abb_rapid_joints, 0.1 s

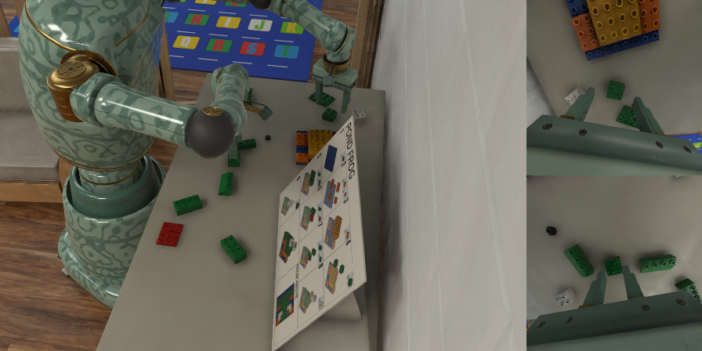R joints 109 23 -110 123 -122 87 -115, 390 -64 790, 0 -1 -100, 17 -99 1, 30. L joints 92 25 -82 71 112 -107 -33, 625 160 790, 0 -1 -100, -93 37 -1, 68. Torso joints 198. Base. Camera 633 -1115 1790, -11 69 -71, 99 16 0
T_ROB_R: MoveAbsJ [109.1,23.0,-109.5,122.9,-121.9,87.1,-114.8], vmax, fine, tool0;
T_ROB_R: g_MoveTo 29.7;
T_ROB_L: MoveAbsJ [91.8,24.9,-81.6,71.0,112.1,-106.9,-32.6], vmax, fine, tool0;
T_ROB_L: g_MoveTo 67.7;
Set_torso [198.2];
Set_base [0.0,0.0,0.0];

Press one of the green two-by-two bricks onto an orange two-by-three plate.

T_ROB_L: MoveAbsJ [91.9,24.7,-81.7,71.0,112.1,-107.1,-32.4], vmax, fine, tool0;
Set_base [0.1,0.1,0.0];
